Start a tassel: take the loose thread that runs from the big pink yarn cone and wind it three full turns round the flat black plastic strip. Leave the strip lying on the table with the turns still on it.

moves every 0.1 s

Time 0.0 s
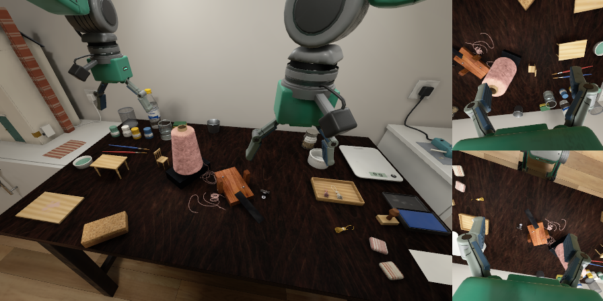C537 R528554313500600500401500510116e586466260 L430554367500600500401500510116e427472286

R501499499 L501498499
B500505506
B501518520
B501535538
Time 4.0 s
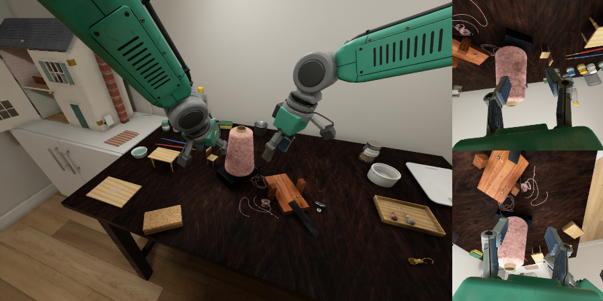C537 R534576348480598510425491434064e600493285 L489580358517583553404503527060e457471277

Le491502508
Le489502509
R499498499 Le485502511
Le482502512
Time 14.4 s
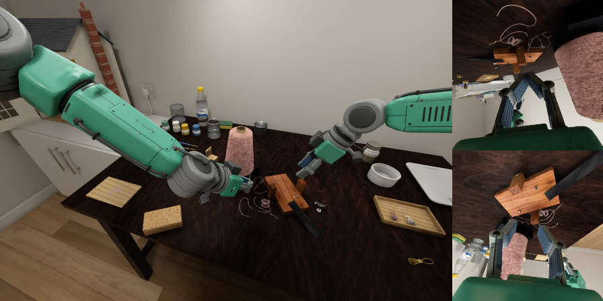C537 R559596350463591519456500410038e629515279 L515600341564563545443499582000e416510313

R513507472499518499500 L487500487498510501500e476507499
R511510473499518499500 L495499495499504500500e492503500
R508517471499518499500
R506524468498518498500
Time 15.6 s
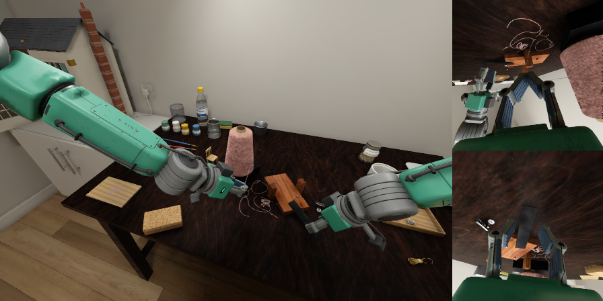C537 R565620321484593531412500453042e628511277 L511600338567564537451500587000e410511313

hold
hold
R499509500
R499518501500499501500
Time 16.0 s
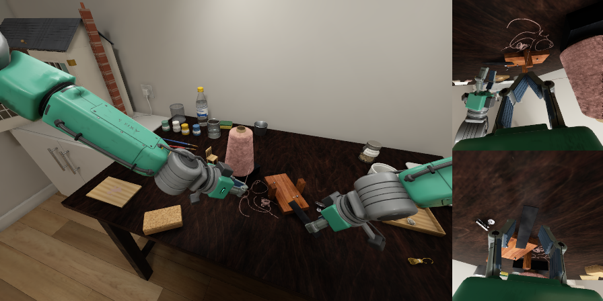C537 R565621322484594531412500453042e628512278 L511600338567564537451500587000e410511313

R499519501
R499512501
hold
R499503499500500500490
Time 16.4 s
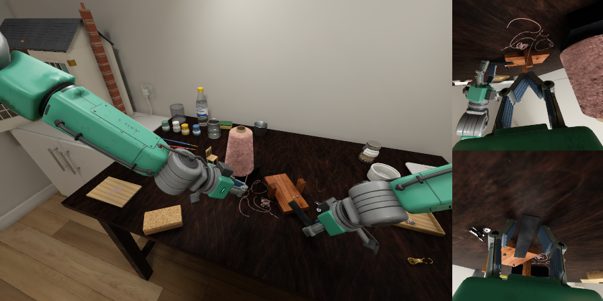C537 R565627323483593532412500452042e628516280 L511600338567564537451500587000e410512313

R499503499500500500490
R499503499500500500490
hold
R499503499499500500490
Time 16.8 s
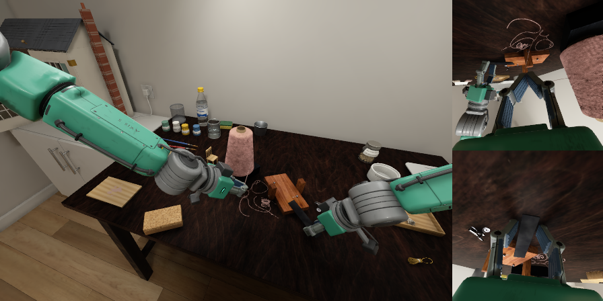C537 R565627323483593532412500452033e629517280 L511600338567564537451500587000e410512314

R500503499500500500490
R499503499500500500490
R499503499500500500490
R500503499499500500490
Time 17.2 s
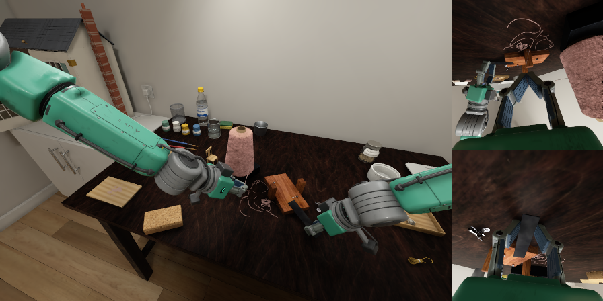C537 R564627323483593532412500452027e629516280 L511600338567564537451500587000e410512313

R500503499499500500490
R500503499500500500490
hold
hold
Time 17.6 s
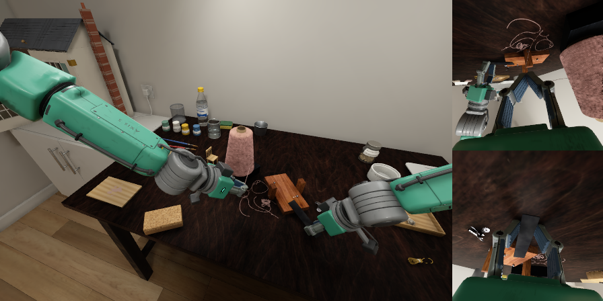C537 R565627323483593532412500452027e629516280 L512600338567564537451500587000e410512313

R501489497 L486500491500505501500
R500475495 L472501482500510501500
R491464494499496499500 L464501477500513501500
R480463494498492498500 L463502476500513501500e458508488
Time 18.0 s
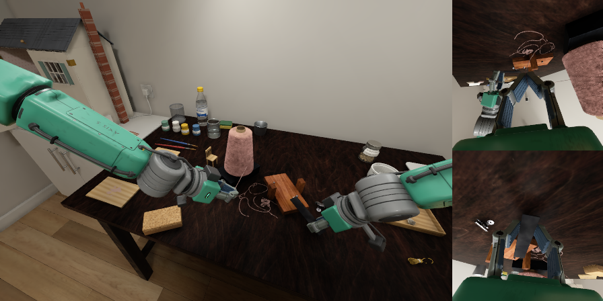C537 R564619321482593531413500451027e628509277 L502601332570565530461500592000e398513310

R467464497497487497500 L464503478500513502500e462504486
R458466499497484496500e461468509 L464503478499513502500e467501484
R454466499496482495500e463476509 L465502478499513502500
R454466499496482496500e471486509 L466501478500513501500
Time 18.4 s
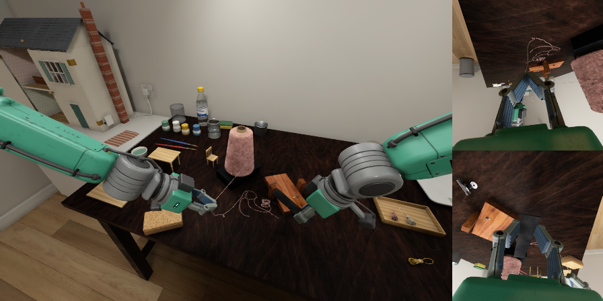C537 R549605320482596523425502434027e614495279 L488603323573567516478500598000e384513303

R454466498496482497500e476493509 L466502477500513502500
R454467498496482497500e478498511 L468502479500512502500
R454469499496481496500e476502514 L480501486
R454471501496481496500e473505516 L493500495499503501500
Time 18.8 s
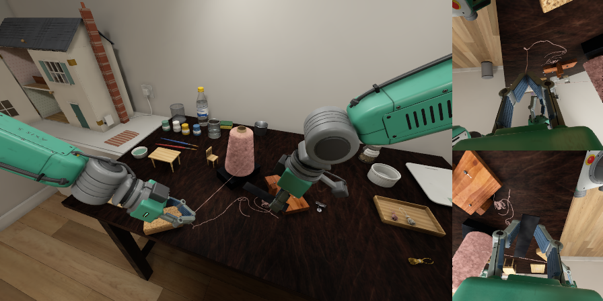C537 R532593320483597514442501418027e604493283 L477604316573568506493499600000e377508297

R456478505497481496500e469508518 L500500499499501501500
R458485508497482496500e466512520
R461492511498482496500
R462497512499481495500
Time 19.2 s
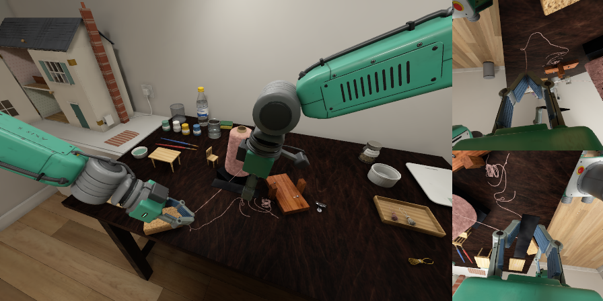C537 R512585324487599504469500405027e590496290 L476604315573568504494500600000e378508297

R464502515500481495500
R464505516500482495500
R463506517500482495500e456525515
R465505516500482495500e457526512
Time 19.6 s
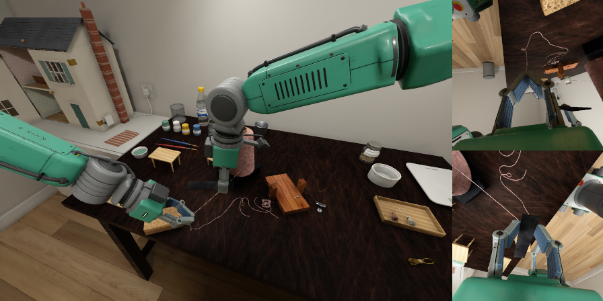C537 R496587330495600500496500400027e572504297 L476604315573568504494500600000e379508297

R479503510500489497500
R493500503
R502498499501500501500
hold
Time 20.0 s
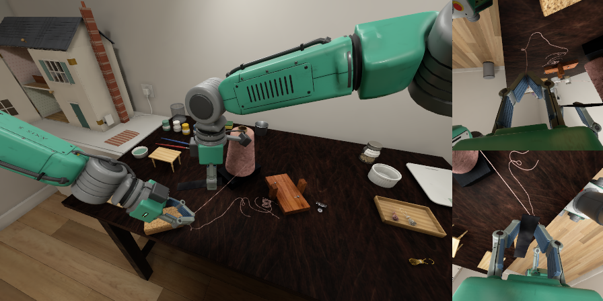C537 R491588333497600499506499400027e566508298 L477604315573568504494500600000e379507297

hold
hold
R502498500 L501499499
L502499498
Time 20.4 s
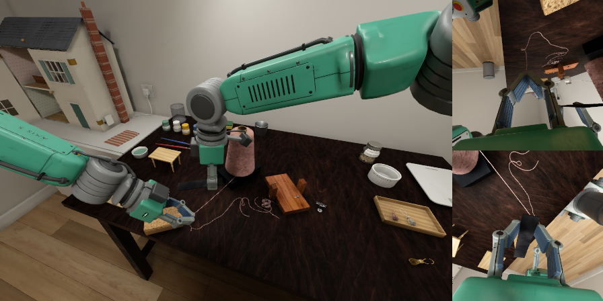C537 R491588333497600499506500400027e566508298 L477604315573568504494500600000e379507297

R502499499
hold
L501498499
R501498499
hold
L501499499
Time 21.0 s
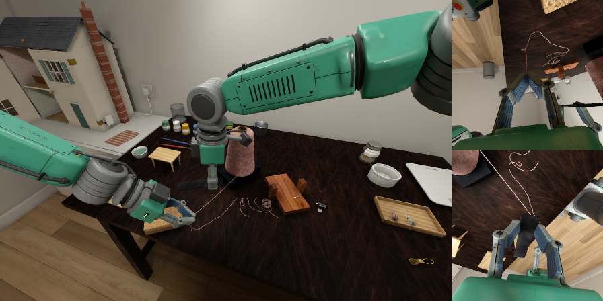C537 R491588333497600499505500400027e566508298 L477604315573568504494500600000e379507297

hold
L500495499
L499484500
L498474501
L497469502500500501500
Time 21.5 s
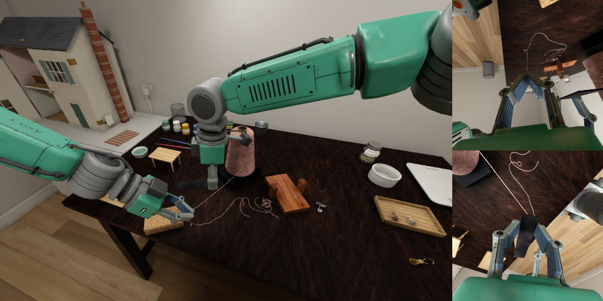C537 R491588333497600499505500400027e566508298 L476599316573568504494500600000e380502294

L496469503500500503500e520457483
L495470504500500506500
L492472505500500508500
L486476506499500508500e536456476
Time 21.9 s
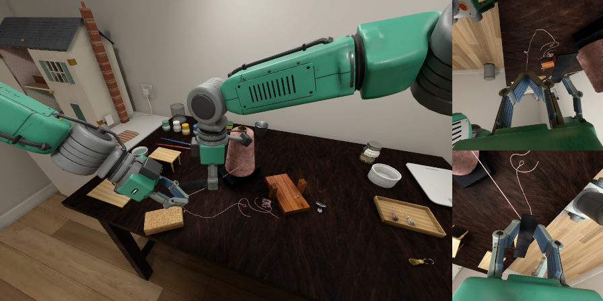C537 R491588333497600499505500400027e566508298 L474587318568573504494500600000e390483286

L481479509499500506500e533464477
L478483511500500505500e528473481
L478486513500500504500e523482487
L479489516500500503500e519489494
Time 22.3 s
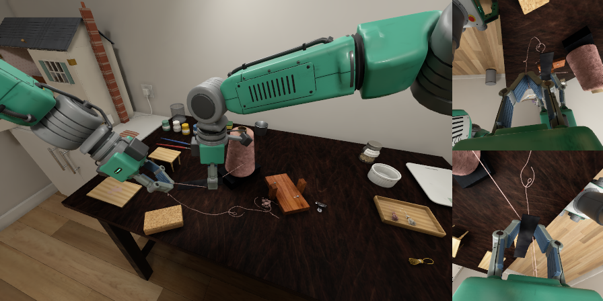C537 R491588333497600499505500400027e566508298 L465580322562578504494500600000e401470277

L482491520500500502500e519494502
L486495524500500502500e520499509
L491498527e515505514
L496501528500500500500
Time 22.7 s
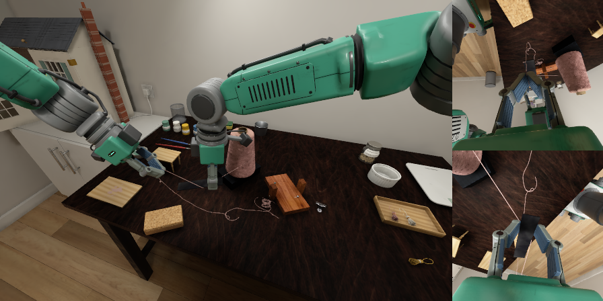C537 R491588333497600500505500400027e566508298 L458578332561579504494500600000e408469279

L501503528501500498500
L505506527501500498500
L510508525501500497500
L515509523500500497500
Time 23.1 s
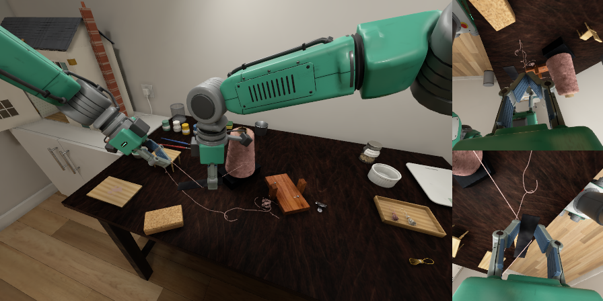C537 R491588333497600500505500400027e566508298 L460581344563578504494500600000e410475287

L518510520500500496500e500522524
L520511517501500495500
L520514515501499495500
L518518512501499495500
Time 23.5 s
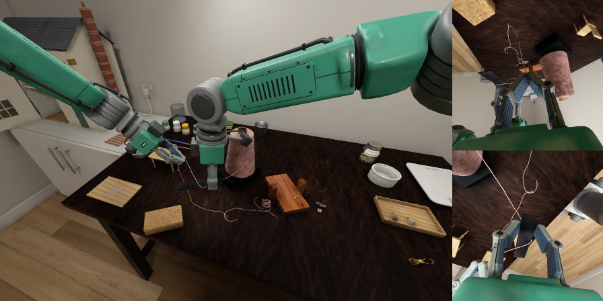C537 R491588333497600500505500400027e566508298 L467586352568574504495500600000e410483296

L515521508501500493500
L507524502501500491500
L500525496501499490500
L494523490501499490500e464536510
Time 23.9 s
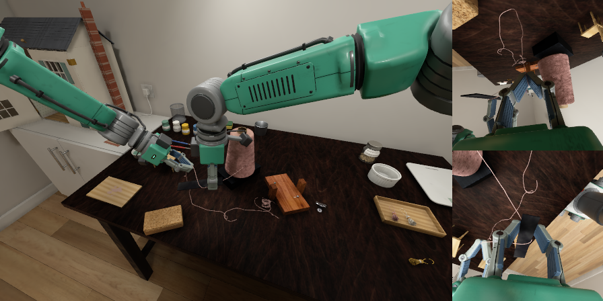C537 R491588333497600499505500400027e566508298 L471597354576565504494500600000e403496303

L492519484501500491500e464533505
L491516478501500492500e466528500
L493513474501500494500e470522497
L496509471500500496500e475516495
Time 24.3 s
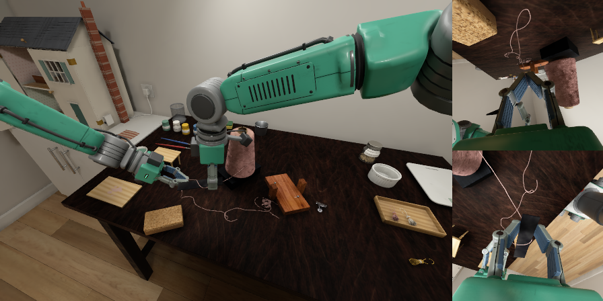C537 R491588333497600499505500400027e566508298 L467605346583556505494500600000e389507303

L499505470500500498500e479511493
L501502469
L503498469
L504495469500501502500
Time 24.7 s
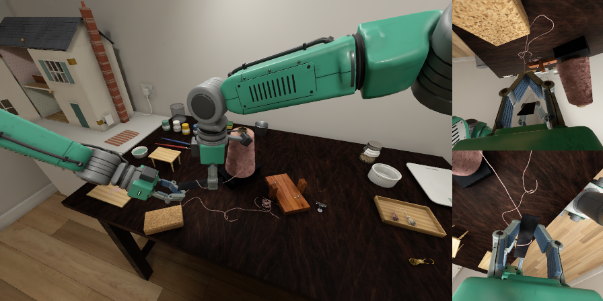C537 R491588333497600499505500400027e566508298 L467606334584555506494500600000e380509299

L506493470500501503500
L510491472500500504500
L513488475499500505500
L515484478499500506500
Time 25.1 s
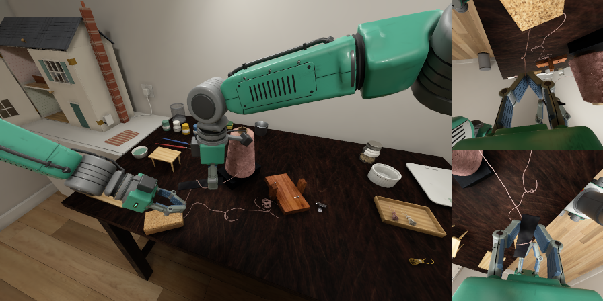C537 R491588333497600499505500400027e567508298 L471603323581559505494500600000e378506295

L516481482500500507500
L515477485500500508500
L510477489499501508500e527463492
L506485493e520475495
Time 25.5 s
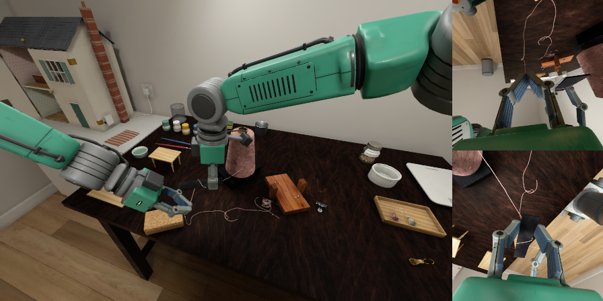C537 R491588333497600499505500400027e566508298 L476595317574567505494500600000e385494292

Le509491499
L500499499500500500500
hold
hold
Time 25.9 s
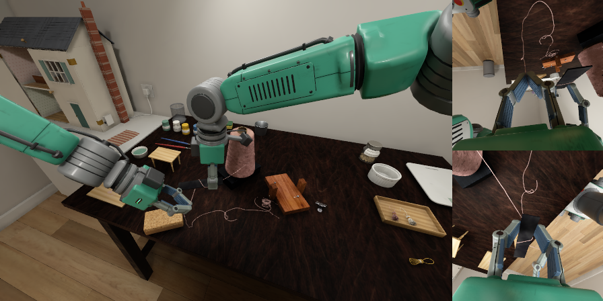C537 R491588333497600499505500400027e566508298 L476594316573568504494500600000e387491292

hold
hold
hold
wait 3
R505492499 L507496496500500499500
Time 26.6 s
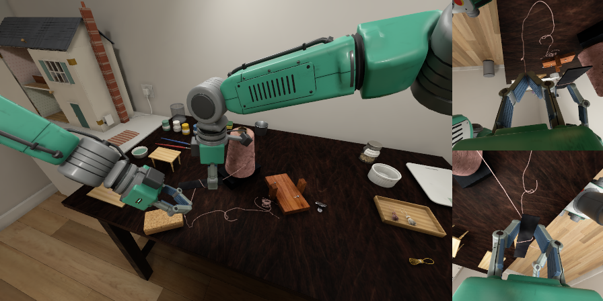C537 R491588333497600499505500400027e566508298 L476594316573568504494500600000e387491292

R509485500 L513493492
R511481500 L516492490500500499500
R510481499 L516492490501499499500
R510482499 L515492490501500498500
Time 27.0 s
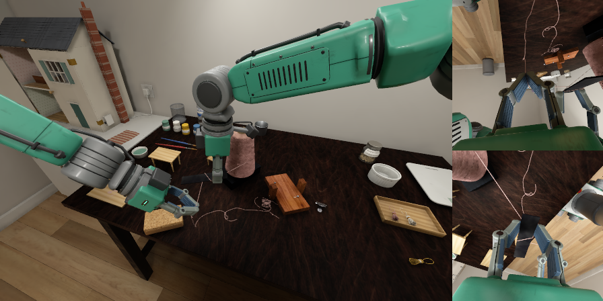C537 R495582334497600500505500400027e570504297 L481591313574567505494500600000e385494293

R510482500 L514491491500500498500
R510481500 L515490492500500498500
R511481501 L516489492500500498500
R512480502e509497498 L515485495
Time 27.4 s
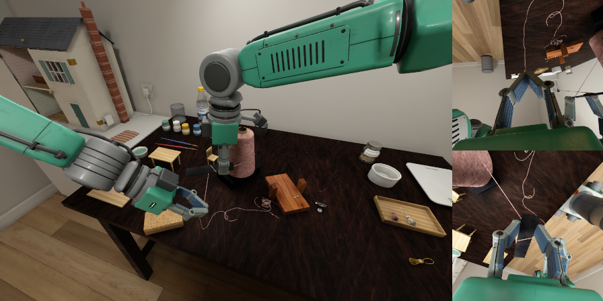C537 R498576334497600500505500400027e573500295 L487588311576565505494500600000e384497294

R513479503500499500500e509497498 L515480498
R514480505e508497498 L515475502500500501500
R514482506e506497498 L513472505500500502500
R513483506e505498499 L511470508
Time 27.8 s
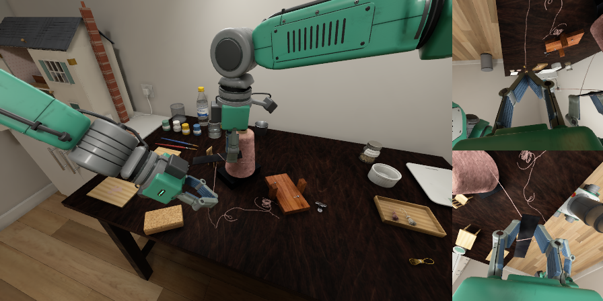C537 R504567337497600499506500400027e578498293 L493579311575566504494500600000e394484290

R513483506e505498499 L511470508500500502500
R511483506e504498499 L509470509500500502500
R510485505e503499499 L506470510500500503500
R507489503 L500470511500500504500
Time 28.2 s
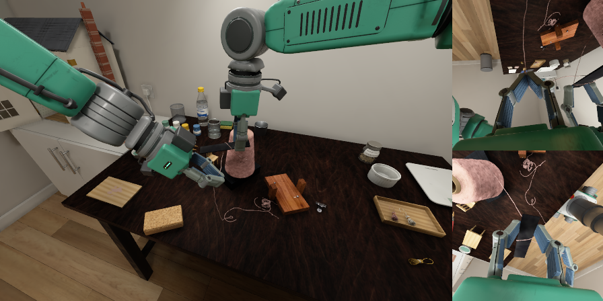C537 R508561340497600499506500400027e580497292 L496567316573568504494500600000e410468277

R505493502 L495471511500500506500
R503496500 L490472512500500507500
L488475512500500507500
L492485507500500505500
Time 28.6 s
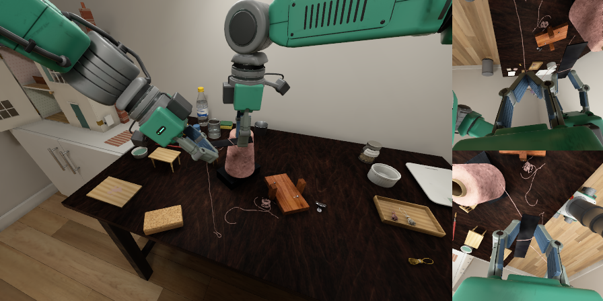C537 R509559340497600499506500400027e580496292 L492556321567574504494500600000e424459263

L497494502
hold
hold
L501499499
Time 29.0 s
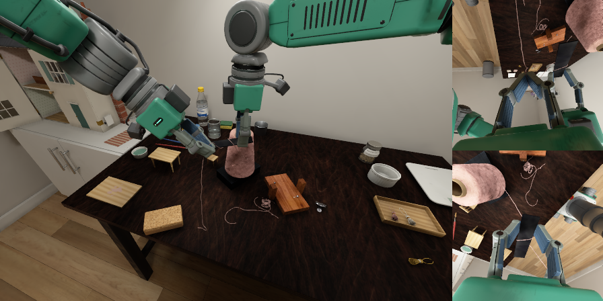C537 R509560340497600499506500400027e580496292 L491554322565576504494500600000e426458261

Le497502505
hold
hold
hold
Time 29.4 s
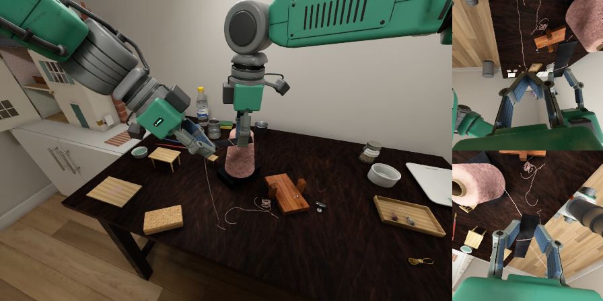C537 R509560340497600499506500400027e580496292 L491555322565576504494500600000e425458262

R500498498
hold
hold
hold
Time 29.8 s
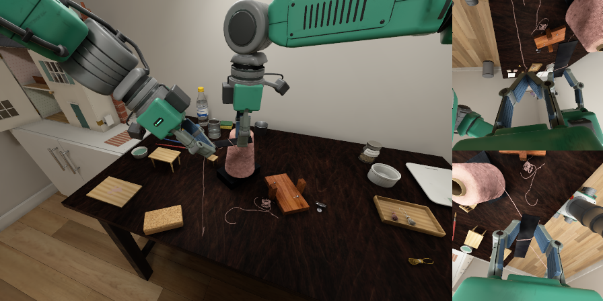C537 R509559340497600499506500400027e580496292 L491555322565576504494500600000e425458262

hold
hold
hold
hold
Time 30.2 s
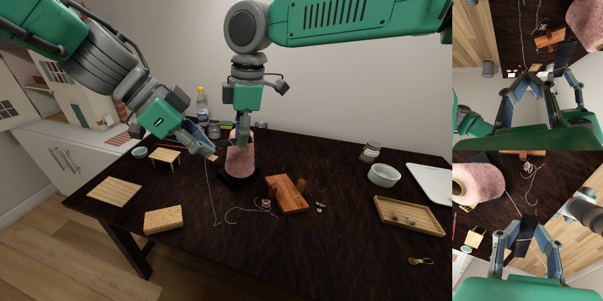C537 R509559340497600499506500400027e580496292 L491555322565576504494500600000e425458262

hold
hold
hold
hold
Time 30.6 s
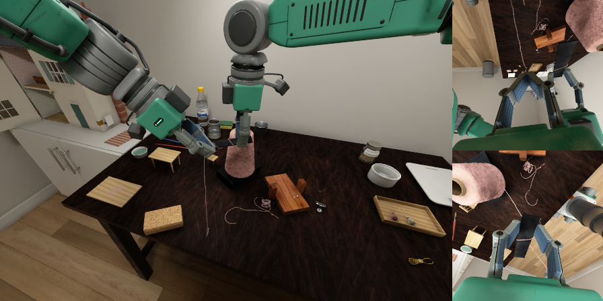C537 R509559340497600499506500400027e580496292 L491555322565576504494500600000e425458262

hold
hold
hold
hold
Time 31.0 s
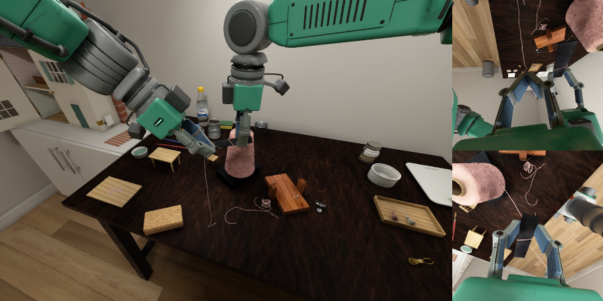C537 R509559340497600499506500400027e580496292 L491555322565576504494500600000e425458262

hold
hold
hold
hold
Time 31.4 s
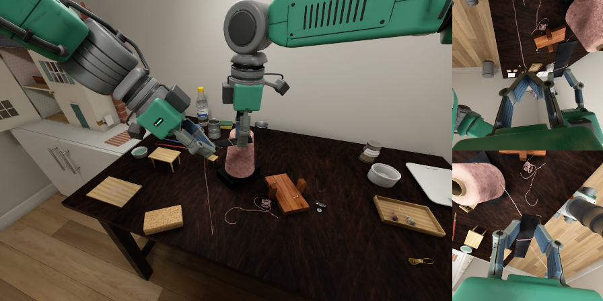C537 R509559340497600499506500400027e580496292 L491555322565576504494500600000e425458262

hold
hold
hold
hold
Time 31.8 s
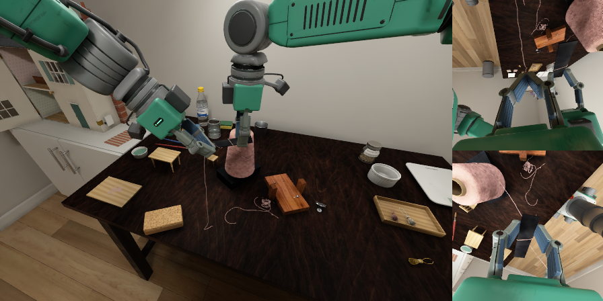C537 R509559340497600499506500400027e580496292 L491555322565576504494500600000e425458262

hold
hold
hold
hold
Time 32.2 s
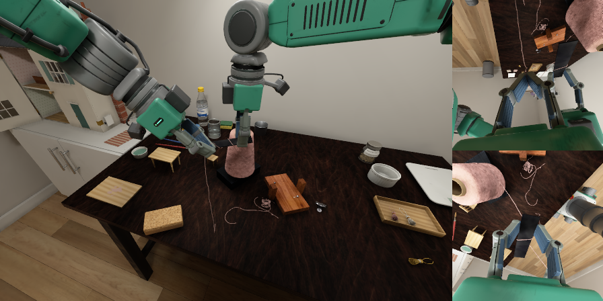C537 R509559340497600499506500400027e580496292 L491555322565576504494500600000e425458262

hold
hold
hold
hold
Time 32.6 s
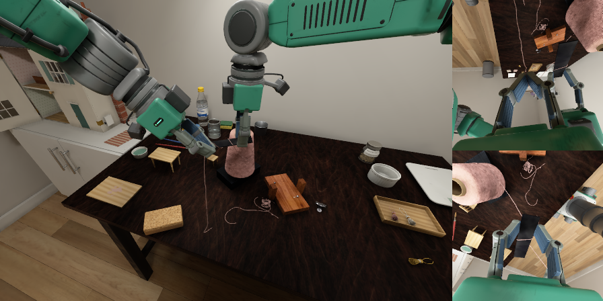C537 R509559340497600499506500400027e580496292 L491555322565576504494500600000e425458262

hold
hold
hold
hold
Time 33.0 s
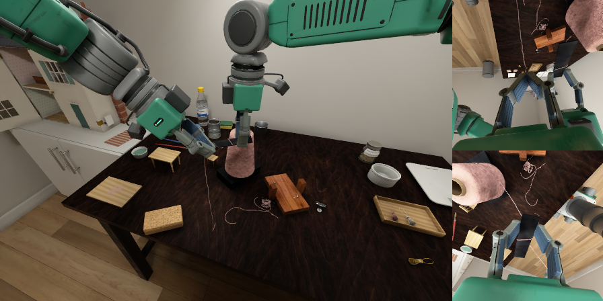C537 R509559340497600499506500400027e580496292 L491555322565576504494500600000e425458262

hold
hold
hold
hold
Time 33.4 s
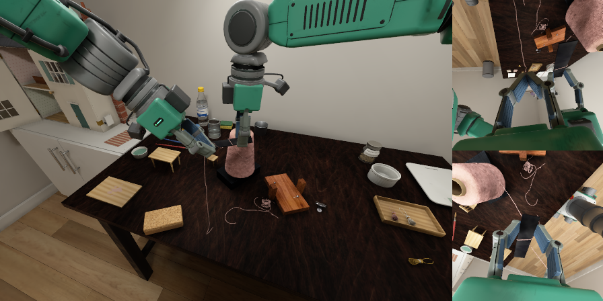C537 R509559340497600499506500400027e580496292 L491555322565576504494500600000e425458262

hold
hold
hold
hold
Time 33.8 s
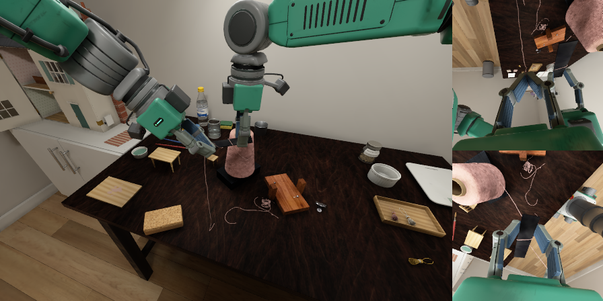C537 R509559340497600499506500400027e580496292 L491555322565576504494500600000e425458262

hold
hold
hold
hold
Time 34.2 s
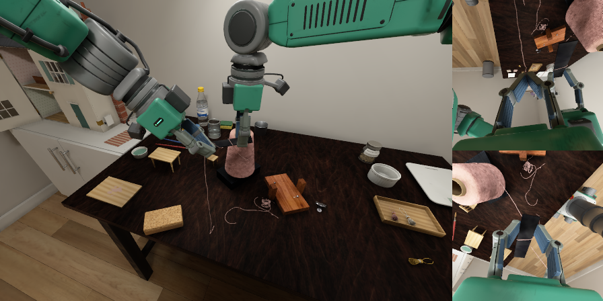C537 R509559340497600499506500400027e580496292 L491555322565576504494500600000e425458262

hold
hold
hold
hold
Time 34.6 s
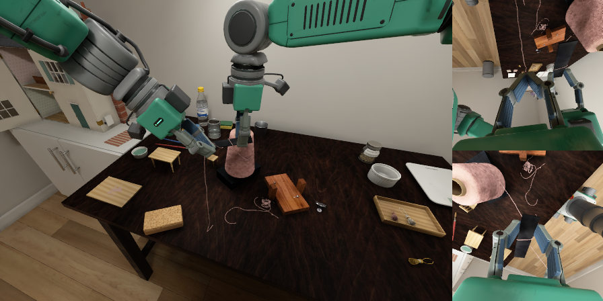C537 R509559340497600499506500400027e580496292 L491555322565576504494500600000e425458262

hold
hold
L490494508500500501500
L480489517500500503500
